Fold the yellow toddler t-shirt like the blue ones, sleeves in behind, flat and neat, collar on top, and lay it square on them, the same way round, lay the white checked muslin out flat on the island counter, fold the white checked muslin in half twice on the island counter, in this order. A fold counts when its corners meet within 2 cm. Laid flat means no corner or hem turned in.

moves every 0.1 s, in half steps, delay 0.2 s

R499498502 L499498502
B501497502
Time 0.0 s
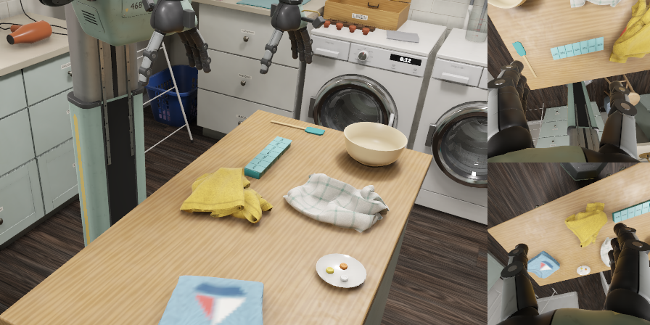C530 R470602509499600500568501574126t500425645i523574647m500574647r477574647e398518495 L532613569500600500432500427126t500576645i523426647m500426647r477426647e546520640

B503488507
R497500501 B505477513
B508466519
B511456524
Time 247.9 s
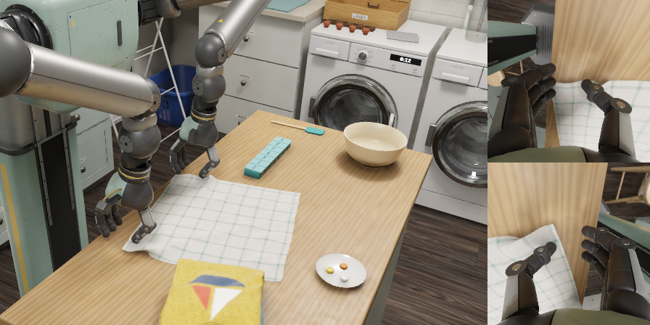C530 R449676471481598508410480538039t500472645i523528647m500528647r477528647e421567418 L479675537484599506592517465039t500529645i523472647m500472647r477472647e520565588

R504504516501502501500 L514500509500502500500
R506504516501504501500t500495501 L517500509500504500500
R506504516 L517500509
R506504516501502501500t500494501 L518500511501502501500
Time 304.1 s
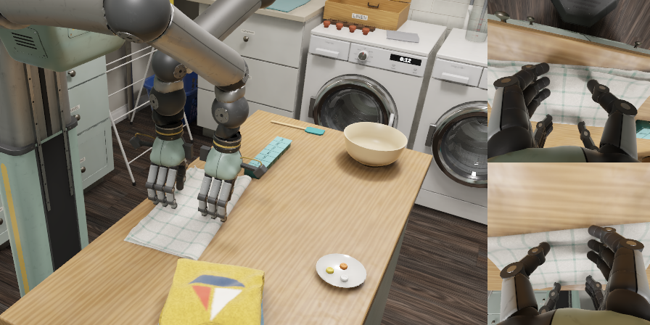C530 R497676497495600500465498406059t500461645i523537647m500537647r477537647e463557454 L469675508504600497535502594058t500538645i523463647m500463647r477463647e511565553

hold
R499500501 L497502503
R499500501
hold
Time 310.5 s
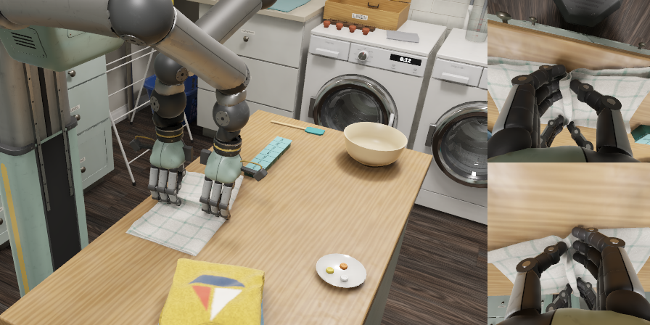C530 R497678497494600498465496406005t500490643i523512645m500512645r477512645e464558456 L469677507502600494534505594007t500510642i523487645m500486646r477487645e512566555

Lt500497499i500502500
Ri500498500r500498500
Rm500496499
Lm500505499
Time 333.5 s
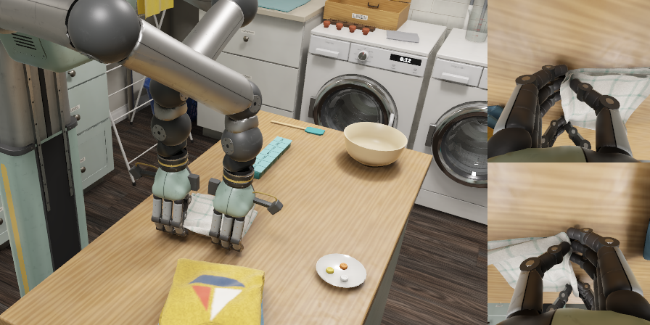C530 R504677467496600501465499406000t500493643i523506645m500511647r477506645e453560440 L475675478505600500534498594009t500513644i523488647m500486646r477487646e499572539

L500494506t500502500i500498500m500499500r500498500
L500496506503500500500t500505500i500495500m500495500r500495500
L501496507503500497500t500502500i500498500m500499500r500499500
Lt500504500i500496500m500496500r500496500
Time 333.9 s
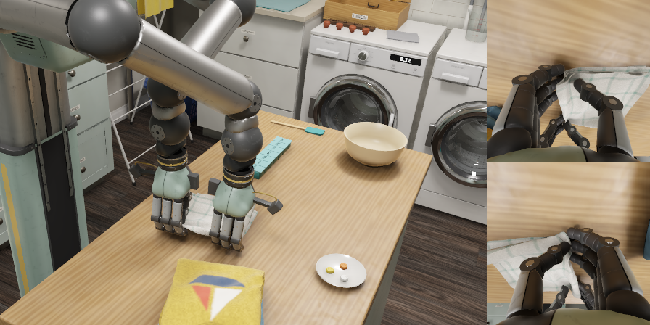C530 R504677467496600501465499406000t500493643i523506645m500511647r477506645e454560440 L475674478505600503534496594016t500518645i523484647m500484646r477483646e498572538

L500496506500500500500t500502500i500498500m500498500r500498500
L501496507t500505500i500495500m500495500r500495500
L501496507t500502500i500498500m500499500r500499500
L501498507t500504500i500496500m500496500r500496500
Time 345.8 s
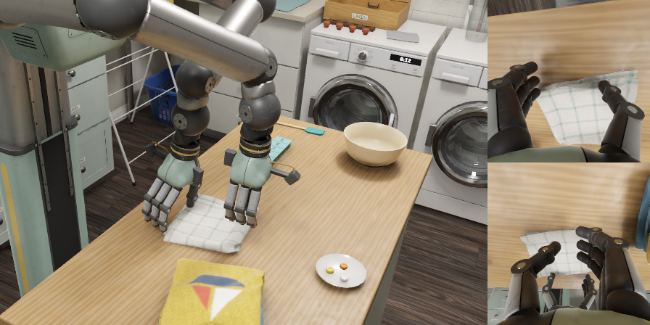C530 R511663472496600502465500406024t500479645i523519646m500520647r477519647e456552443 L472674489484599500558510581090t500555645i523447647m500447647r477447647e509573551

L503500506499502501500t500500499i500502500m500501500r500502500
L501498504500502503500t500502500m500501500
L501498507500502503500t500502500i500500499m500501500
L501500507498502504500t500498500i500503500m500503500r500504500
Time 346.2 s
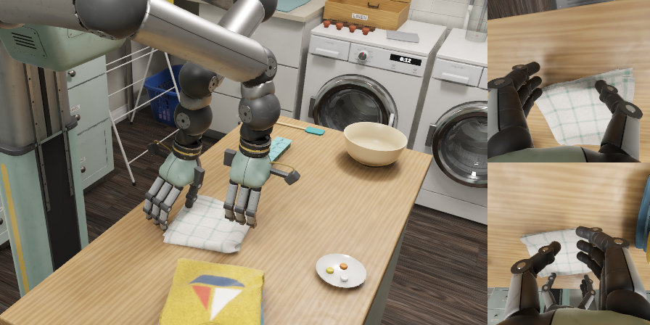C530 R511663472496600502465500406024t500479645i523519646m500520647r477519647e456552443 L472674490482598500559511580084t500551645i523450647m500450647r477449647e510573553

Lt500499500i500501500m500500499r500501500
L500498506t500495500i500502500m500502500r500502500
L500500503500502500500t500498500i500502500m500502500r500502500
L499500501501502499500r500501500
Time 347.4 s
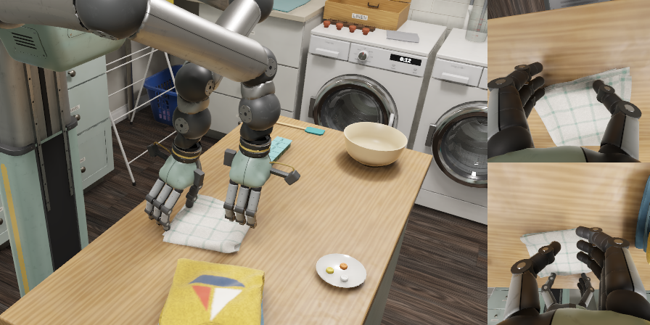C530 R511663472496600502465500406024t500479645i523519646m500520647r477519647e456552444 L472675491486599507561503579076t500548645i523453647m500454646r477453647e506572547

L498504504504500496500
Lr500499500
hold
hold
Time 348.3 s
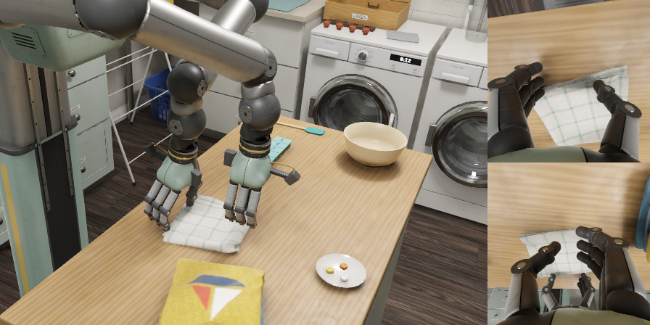C530 R511663471496600502465500406024t500479645i523519646m500520647r477519647e456552444 L472674491488599509562500579077t500548645i523453647m500454646r477453647e505571546

L498492504497498500500t500498500i500502500m500502500r500502500
L497494503i500501500
L499496501499496499500t500494500i500503500m500503500r500503500
L499498499499494499500t500498500m500503500r500503500
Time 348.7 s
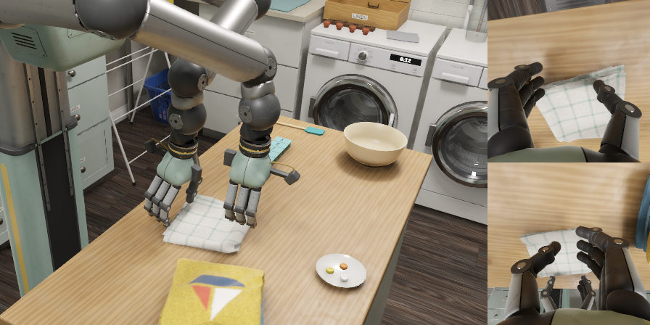C530 R511663472496600502465500406024t500479645i523519646m500520647r477519647e456552443 L472672491488599507561502579076t500548645i523454647m500455646r477454646e507570547

L499500499497494500500t500499500i500501500m500501500r500501500
L497500500t500496500i500504500m500504500r500504500
L496498498500496500500t500497500i500503500m500503500r500503500
L496498496499494499500t500495500i500505500m500504500r500505500
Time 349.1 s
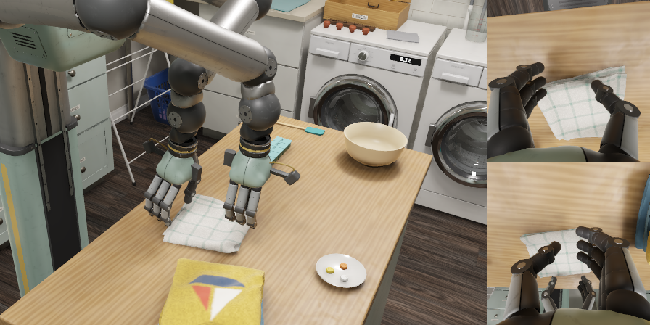C530 R511663471496600502465500406024t500479645i523519646m500520647r477519647e456552443 L472672490488599505558502582070t500545645i523456647m500457646r477456646e507571548

L496498496499494499500t500498500i500501500m500501500r500501500
L496498496499494499500t500495500i500503500m500503500r500503500e496496493
L496500493497494500500t500498500m500503500r500503500
L496500493497496500500t500495500i500505500m500505500r500505500
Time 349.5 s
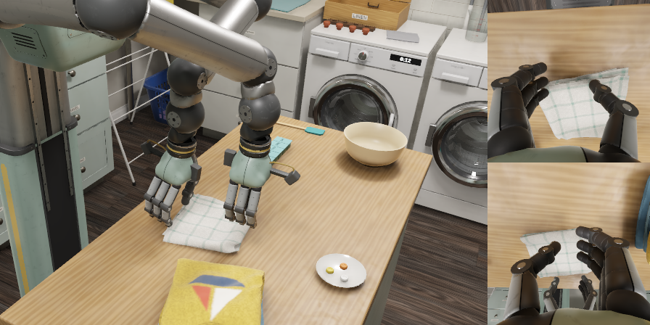C530 R511663472496600502465500406024t500479645i523519646m500520647r477519647e456552443 L472672489489599505555502584063t500541645i523459647m500460646r477460646e506571547

L496498493499496499500t500495500i500505500m500505500r500505500
L493498490499494499500t500495500i500505500m500505500r500505500
L493500490499494499500t500495500i500505500m500505500r500505500
L493500490499494499500t500495500i500505500m500504500r500505500
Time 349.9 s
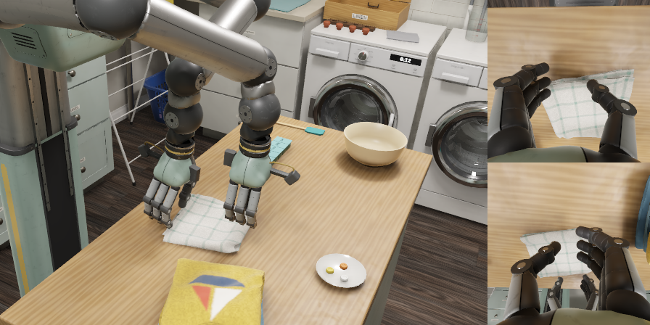C530 R511663472496600502465500406024t500479645i523519646m500520647r477519647e456552443 L471672486489599503551503586053t500536645i523464647m500465647r477465646e505571546

L495498488t500498500i500501500m500501500r500501500
L493498487497496500500t500494499i500503500m500503500r500503500
L493500487497494500500t500497500i500503500m500503500
L493500487499494499500t500495500i500505500m500505500r500505500
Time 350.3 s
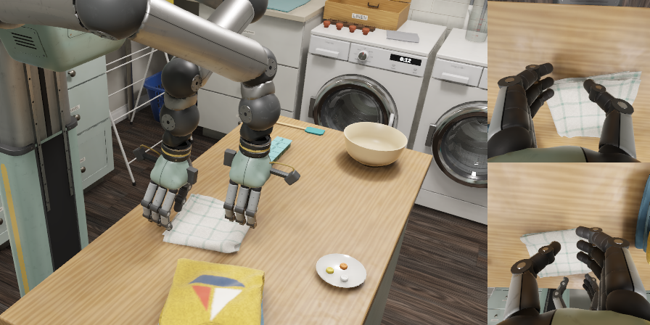C530 R511663472496600502465500406024t500479645i523519646m500520647r477519647e456552443 L470672483490599502548503588046t500532645i523468647m500469647r477469647e504572544

L492498485499494499500t500495500i500505500m500505500r500505500
L492498485i500505500m500505500r500505500
L492500485497496500500t500498500i500501500m500501500r500501500
Lt500495499i500503500m500503500r500502500
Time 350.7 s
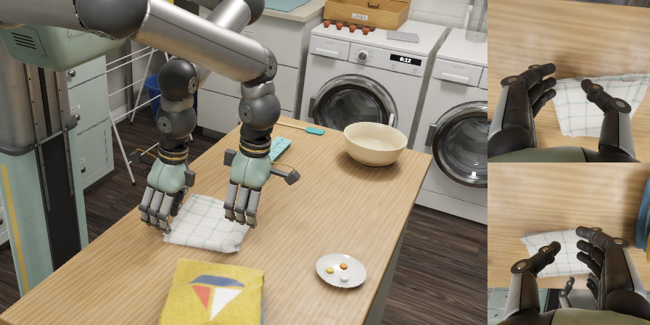C530 R511663472496600502465500406024t500479645i523519646m500520647r477519647e456552444 L469672480490600500544504590035t500527645i523473647m500474647r477474647e502572542

L499498499500498500500t500499500i500501500m500501500r500501500
Lt500496499i500503499m500502499r500502499
Lt500501500i500501500m500501500r500501500
Lt500500501i500502500r500501500
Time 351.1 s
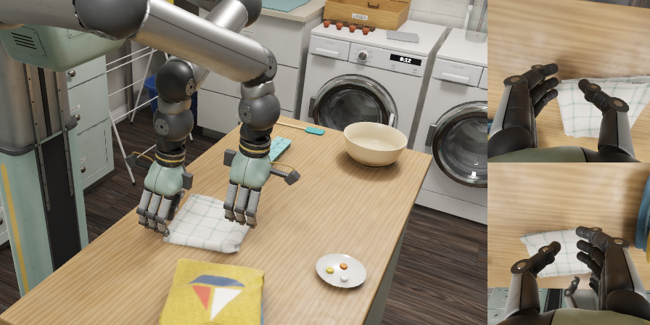C530 R511663471496600502465500406024t500479645i523519646m500520647r477519647e456552443 L468673478490600500542505590030t500524645i523476647m500477647r477476646e501573541

L500498500497492500500t500499500i500501500
L503498494497482500500t500500501
L503500492499478501500t500498500m500501500
L502500493499478501500t500495499i500502500m500503500r500502500
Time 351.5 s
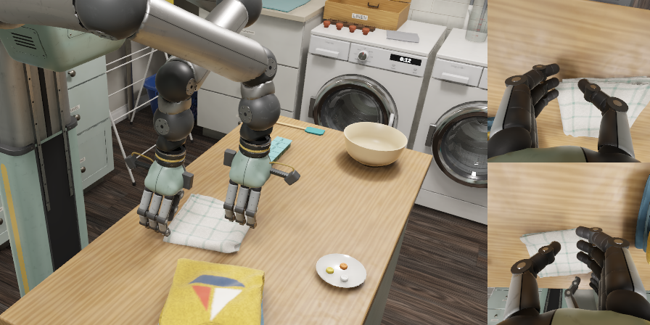C530 R511663471496600502465500406024t500479645i523519646m500520647r477519647e456552443 L468672477490599498536506593028t500523645i523478646m500477646r477477646e501573541

L502500496497478500500t500499500m500502500
L502498496497478500500t500497499i500501500r500501500
L502498496497478500500t500500501m500501500
L501500499499478499500t500501500m500499500
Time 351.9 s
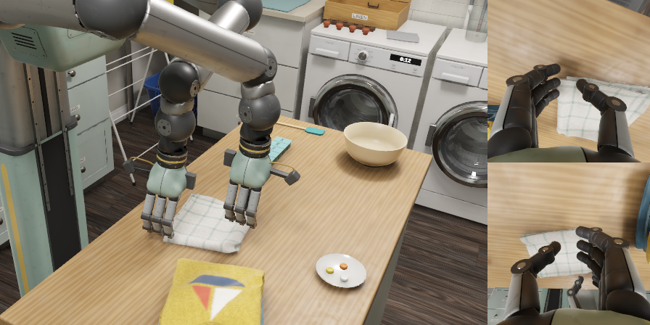C530 R511663471496600502465500406024t500479645i523519646m500520647r477519647e456552443 L469673475490599495520507598024t500521645i523479646m500479646r477479646e502576542

L500500500499480499500t500497500i500501500m500502500r500501500
L499500499497480500500t500499500m500501500
L499500499497478500500i500503500m500503500r500503500e504504507
L499500501499480501500t500497499i500501500m500501500r500501500
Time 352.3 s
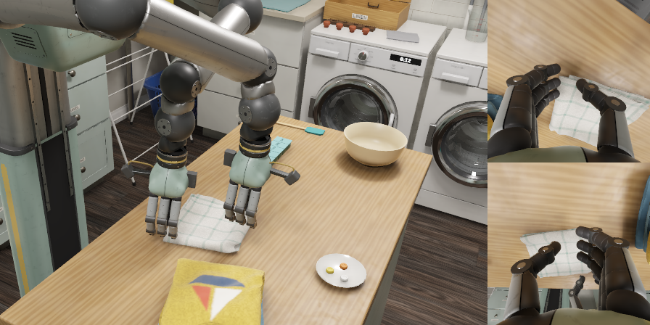C530 R511663471496600502465500406024t500479645i523519646m500520647r477519647e456552443 L469673474491599492504508600021t500520645i523480646m500480646r477479646e502578543

L500500503499488501500t500499500
hold
L500502503t500497499i500502500m500502500r500501500
L498504504t500501500i500501500m500501500
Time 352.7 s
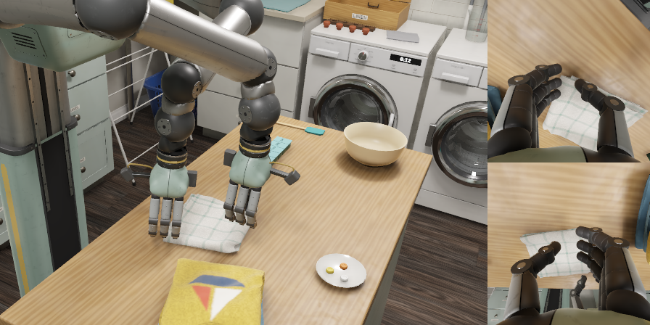C530 R511663471496600502465500406024t500479645i523519646m500520647r477519647e456552443 L469673473491599490494509599019t500519645i523481646m500482646r477481646e503578544

L498506504t500499500r500500501
L499506501t500502500r500501500
L499508501t500501500r500501500
L497508503t500501501
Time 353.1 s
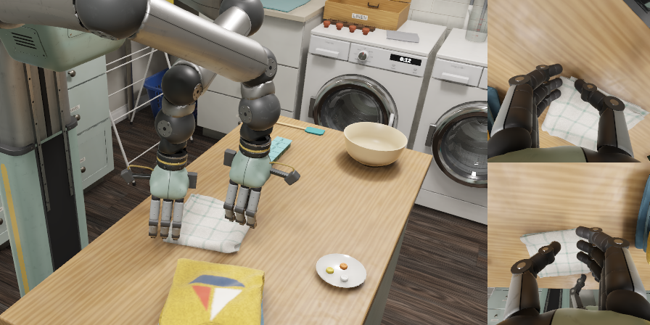C530 R511663472496600502465500406024t500479645i523519646m500520647r477519647e456552444 L469675474492599490494509599018t500518644i523482646m500483646r477481647e503579544

L500506503
L500502503t500501501
Lt500502501r500501500
hold
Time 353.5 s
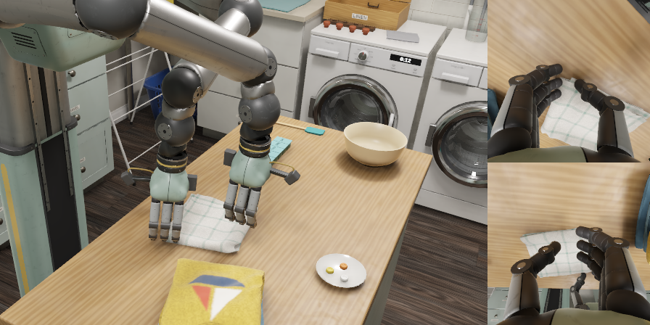C530 R511663472496600502465500406024t500479645i523519646m500520647r477519647e456552444 L469676474492599491494509599017t500518644i523482646m500483646r477482646e502580544

Lt500503501
L499502501497500500500
L497502503496498498500t500503501
L498504504494498500500t500503501
L498504504494500500500
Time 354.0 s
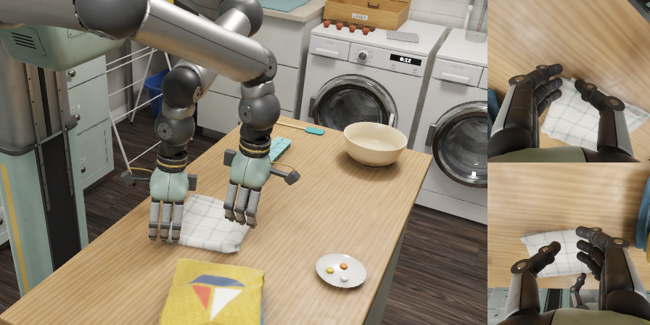C530 R511663472496600502465500406024t500479645i523519646m500520647r477519647e456552444 L469676474492599489494510599018t500518644i523482646m500483646r477482646e503580545

L499504501494498500500t500504502
L497504500497494500500t500502501i500501500
L497504500497492500500t500499500m500501500r500501500
L497504500497492500500t500495498i500502499m500503499r500503499
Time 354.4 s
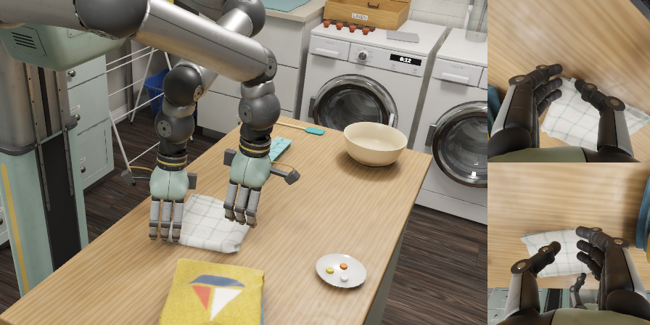C530 R511663472496600502465500406024t500479645i523519646m500520647r477519647e456552444 L469675474493599486491513599018t500519644i523482646m500483646r477482646e504580546

L497504500500492500500t500492497i500504499m500505499r500505499
L497504500500492500500t500493498
L497502500497494500500t500495499
L497500500497494500500t500496499i500502499m500502499r500503499
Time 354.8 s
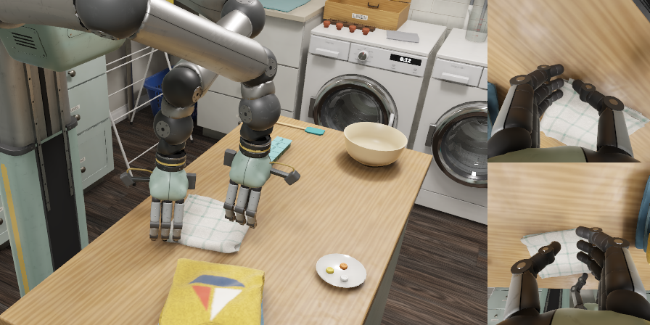C530 R511663472496600502465500406024t500479645i523519646m500520647r477519647e456552444 L469676473493599486485513598008t500512642i523485645m500487646r477486646e504581546

L497500500499492499500t500498500i500502500
L497498500499492499500t500500501i500501500m500501500r500501500
L497498500499494501500t500502502i500500501m500499501
L497500500499494501500t500505502i500498501m500497501r500498501
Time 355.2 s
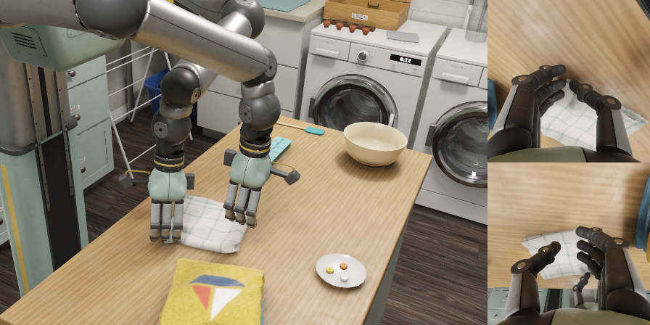C530 R511663472496600502465500406024t500479645i523519646m500520647r477519647e456552444 L469676472495599484480515597004t500510642i523487645m500488645r477488645e504582546

L499500501t500507502i500498501m500497501r500497501
Lt500507503i500498501m500497501
Lt500508503
Lt500508503
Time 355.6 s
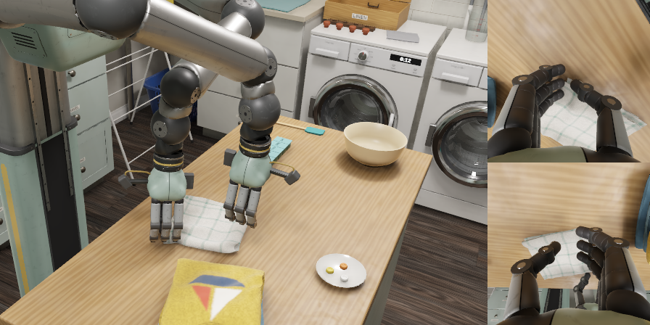C530 R511663472496600502465500406024t500479645i523519646m500520647r477519647e456552444 L469676472495598483478515596010t500512643i523485646m500485646r477485646e504582547

Lt500508503
L500502503501500499500t500509503
L500502503508498500500t500509503
L500502503514500503500t500510503i500499500m500499500r500499500
L500502503511504503500t500510503
L500502506506506500500t500510503i500498500m500498500r500498500
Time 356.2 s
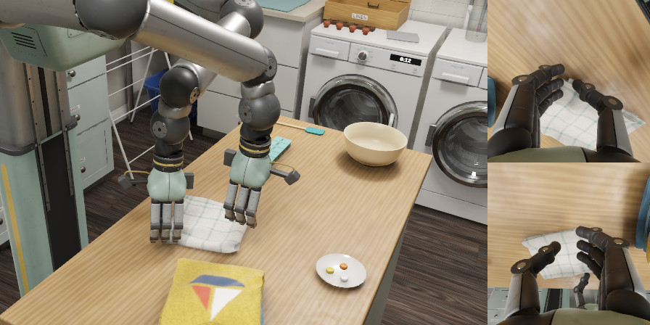C530 R511663472496600502465500406024t500479645i523519646m500520647r477519647e456552444 L469676472494599487477511597014t500516644i523485647m500485646r477485646e501582544

L500502508501508499500m500499500
L500504508500510500500t500509502i500498500m500498500r500498500
L500504508500510500500m500499500
L501504510500508500500m500498500r500498500
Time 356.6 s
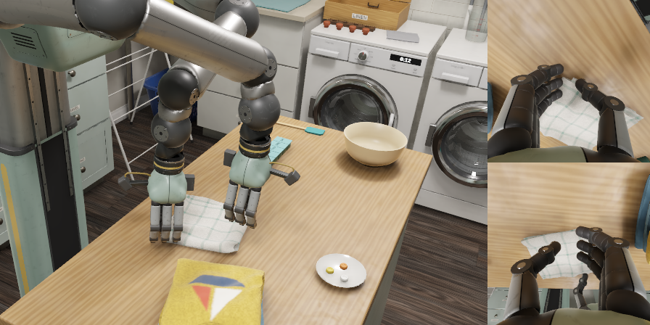C530 R511663471496600502465500406024t500479645i523519646m500520647r477519647e456552444 L469675472493599492482507598020t500520645i523483647m500483646r477483646e501581542

L502504509501508501500i500499500m500499500
L501504507501508501500t500507501i500498500m500498500r500498500
L498504507501500499500e499496499
L498504507501492499500t500507501i500498500m500498500r500498500
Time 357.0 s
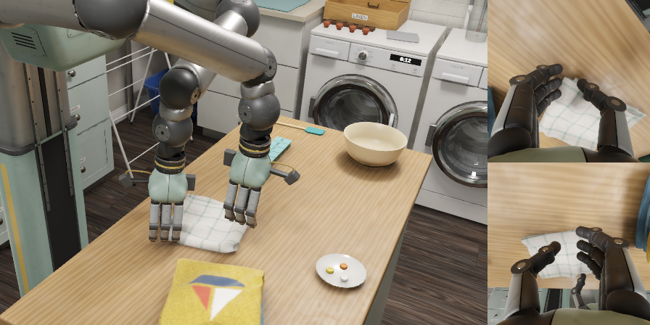C530 R511663472496600502465500406024t500479645i523519646m500520647r477519647e456552444 L469675473491599493488506599024t500523646i523482647m500481647r477481646e501581543

L497504506500488500500t500507501i500498500m500498500
L496504504500486500500i500498500m500498500r500498500
L496504504500486500500t500506500i500498500m500498500r500498500
L496504504500488500500i500498500
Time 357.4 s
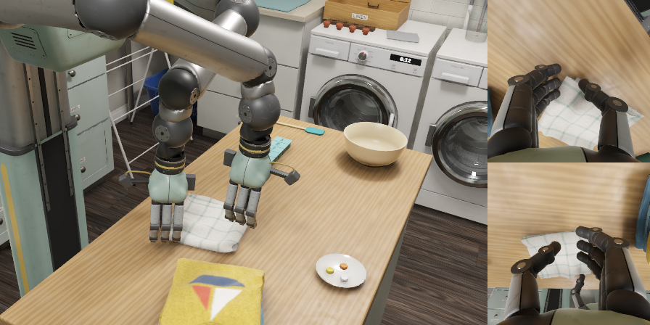C530 R511663472496600502465500406024t500479645i523519646m500520647r477519647e456552444 L469676473492599494482505598029t500525645i523479647m500479647r477479646e500580542

hold
Lt500503501
Lt500502500i500501500m500501500
Lt500496499i500503499m500503499r500502499
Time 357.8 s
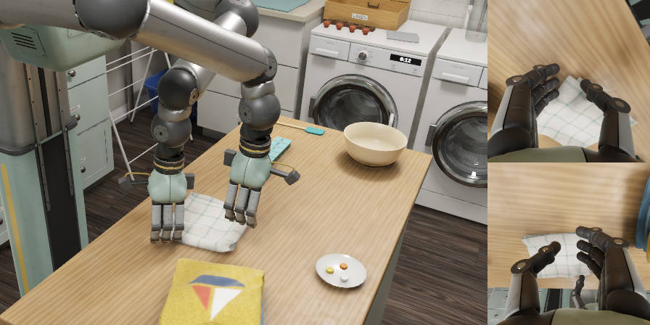C530 R511663472496600502465500406024t500479645i523519646m500520647r477519647e456552444 L468676474493600494475504597032t500527645i523477647m500478647r477478646e500581542

L497500503t500492498i500505499m500504499r500504499
L499494501t500491498i500505499m500505499r500505499
L499486501500500500500t500492498i500504499
L499482501503500500500t500503502i500496501m500496501r500496501
L499484501t500504502i500496501m500496501r500496501
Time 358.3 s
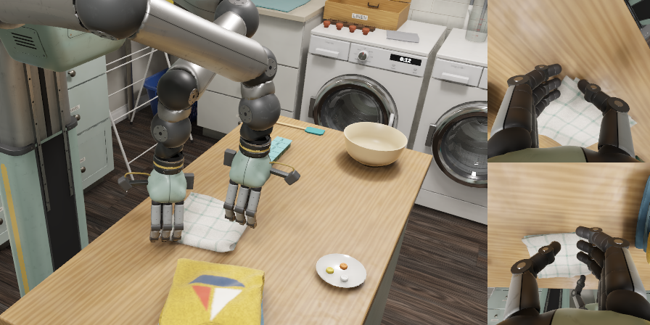C530 R511663472496600502465500406024t500479645i523519646m500520647r477519647e456552443 L468675474493600494476504597021t500521643i523482646m500482646r477481646e500581542

L500492503500510500500r500497501
L498496504499520501500t500500501i500500501m500500501r500501500
L497498506499522501500t500498500i500502500m500502500r500501500
L495498507500522500500t500499500i500502500m500501500
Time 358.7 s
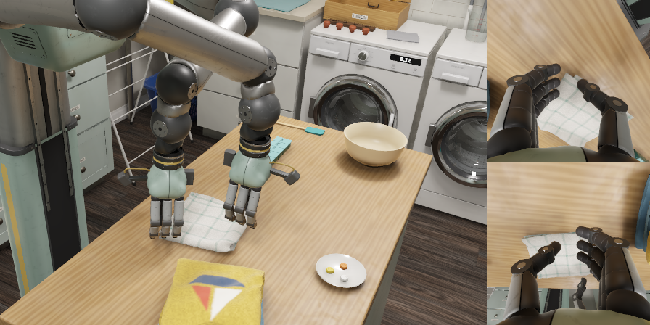C530 R511663471496600502465500406024t500479645i523519646m500520647r477519647e456552443 L468673473492600495481503598026t500523645i523479647m500479647r477479646e500579542

L494498508500522500500t500499499m500502499
L494498508499522501500t500495499i500503499m500503499r500502500
L494498508499524501500t500498500i500502500m500502500
L492498510499524501500i500502500m500501500r500501500
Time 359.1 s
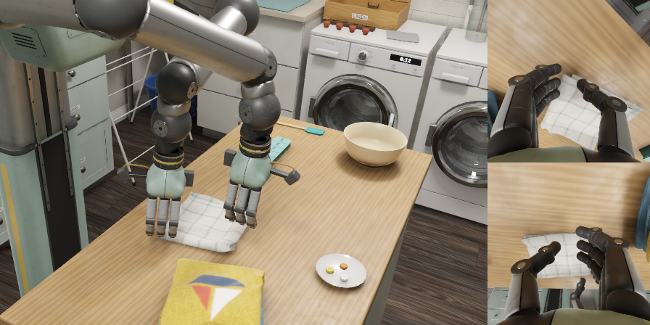C530 R511663471496600502465500406024t500479645i523519646m500520647r477519647e456552443 L467673474491599496498504600023t500521644i523481647m500481646r477479646e501578542

L491498508499522501500t500501501e500488497
L494498508499522501500t500498500i500502500m500503500r500504500
L494498508499522501500m500501500r500501500
L494498508499522501500t500499500
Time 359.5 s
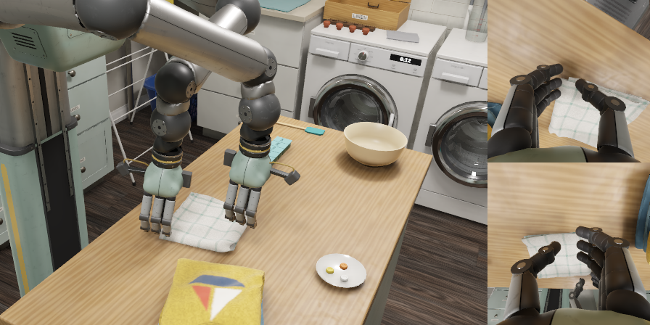C530 R511663472496600502465500406024t500479645i523519646m500520647r477519647e456552443 L466673476489599497515505599020t500520645i523483647m500482646r477481646e501576541

L494498508500524500500t500497500i500502500m500502500r500503500
L495498507500524500500t500498500m500501500r500501500
L494498505499524501500t500495498i500503499m500503499r500503499
L496498504499520501500t500498500i500502500m500502500r500502500
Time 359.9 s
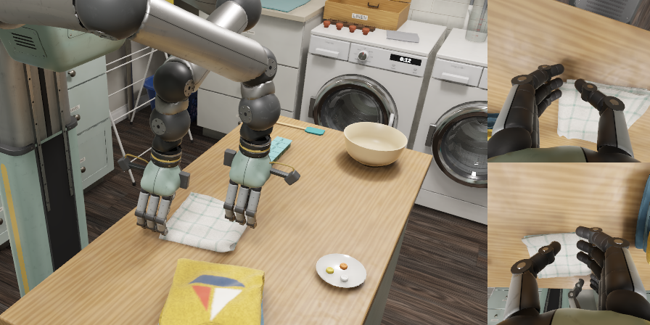C530 R511663472496600502465500406024t500479645i523519646m500520647r477519647e456552443 L465673477488599499533505594016t500517645i523485647m500484646r477484646e501575541

L497500503500512500500i500501500m500500501r500501500
L499502501503504497500t500497500i500502500m500501500r500501500
Lt500500501i500501500m500501500r500502500
Lt500499500i500501500r500501500
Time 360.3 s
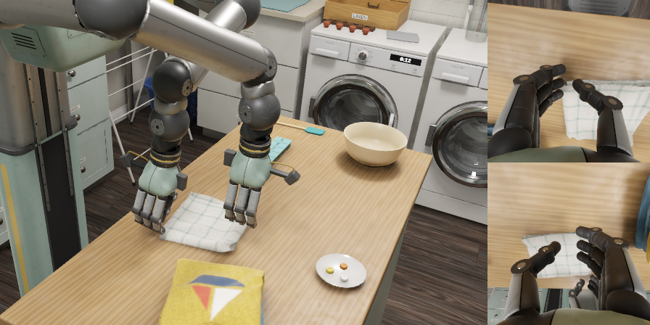C530 R511663472496600502465500406024t500479645i523519646m500520647r477519647e456552443 L464673477488599500544506590012t500515644i523487646m500485647r477485646e499574540

Lt500501500i500499500
hold
Lt500501500
L500500503499500501500
L503502503
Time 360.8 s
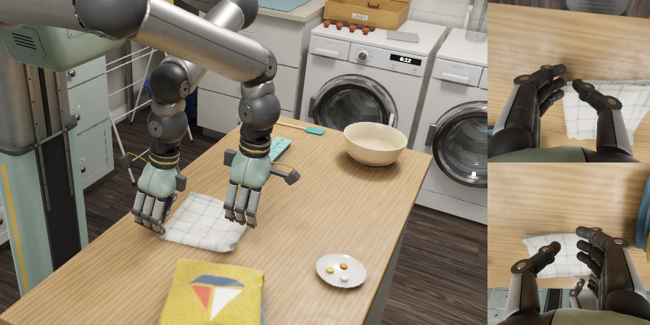C530 R511663472496600502465500406024t500479645i523519646m500520647r477519647e456552443 L464673477489599501544504590011t500515644i523487646m500486646r477486646e499574539

L503504503497500500500
L501504504497500500500
L498504504
L499504501
